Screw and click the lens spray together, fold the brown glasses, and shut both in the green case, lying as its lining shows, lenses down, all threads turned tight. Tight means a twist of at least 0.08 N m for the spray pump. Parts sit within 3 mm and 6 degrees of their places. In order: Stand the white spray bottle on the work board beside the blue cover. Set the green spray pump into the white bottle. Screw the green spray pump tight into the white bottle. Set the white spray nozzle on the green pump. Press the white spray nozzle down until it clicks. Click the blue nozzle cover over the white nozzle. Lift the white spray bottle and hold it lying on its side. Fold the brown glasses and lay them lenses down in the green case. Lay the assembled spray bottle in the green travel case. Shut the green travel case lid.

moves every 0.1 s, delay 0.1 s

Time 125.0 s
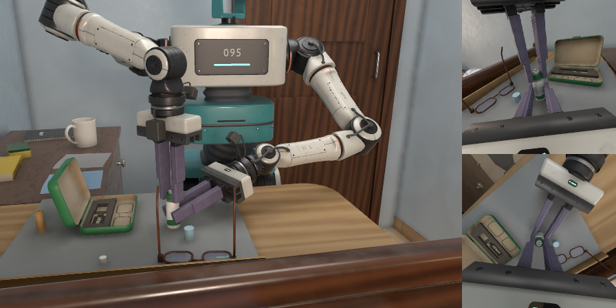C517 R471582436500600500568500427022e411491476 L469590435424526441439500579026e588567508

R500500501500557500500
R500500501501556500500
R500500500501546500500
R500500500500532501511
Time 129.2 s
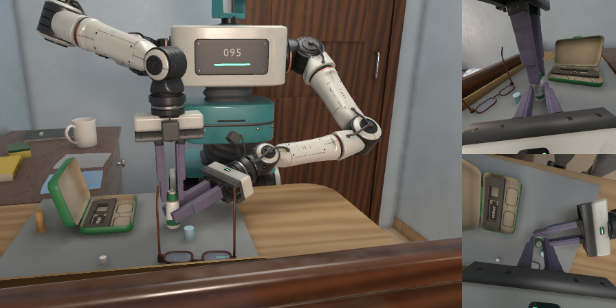C517 R471582437500600500599500514022e410496475 L469590435424526441439500579026e588566508

hold
hold
hold
R500500500499514501500e502494501
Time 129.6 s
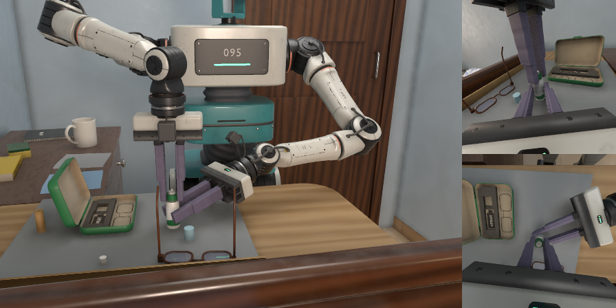C517 R471582436500600501600500506022e410496475 L469590435424526441438500579026e588566508

R499500500499527501500
R500500500500531500500
R499500500500532500500
R499500499500532500500
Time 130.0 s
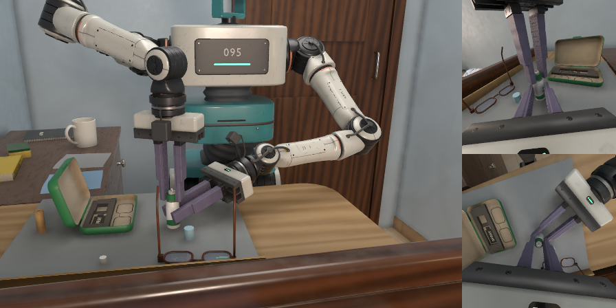C517 R471582437500600500592500462022e410494476 L469590435424526441439500579026e588566508

R500500499500532500500
R500500499500532501500e505492501
R500500500500490500500 L500500500500500500500
hold
